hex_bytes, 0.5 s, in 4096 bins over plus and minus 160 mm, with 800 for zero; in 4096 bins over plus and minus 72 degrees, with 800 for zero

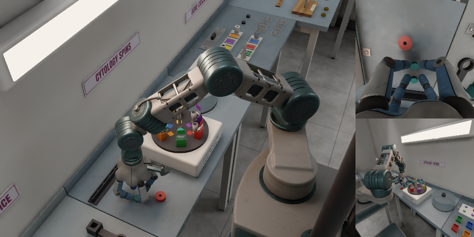R -138 1013 721, 0 100 0, -88 0 -47, 35, tips 0 -27 158, 27 0 158, 0 27 157, -27 0 158. Base. Camera 1055, -1 69 72, 100 1 0

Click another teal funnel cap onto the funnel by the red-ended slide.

7F57FF8A2800800800C92800800800800800800800800800800800800800800800
